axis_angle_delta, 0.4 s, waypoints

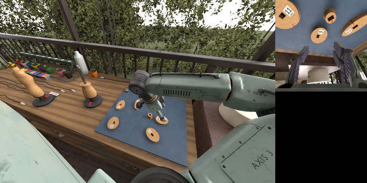R 561 97 88, 35 -37 -86, 82 57 9, 69. Base. Camera 228 44 506, 64 40 -66, 53 -85 0

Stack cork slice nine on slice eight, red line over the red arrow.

position: 0.0 -0.4 -5.5; rotation: 0.12 0.29 -0.95 0.4
base: 0.0 0.0 0.0
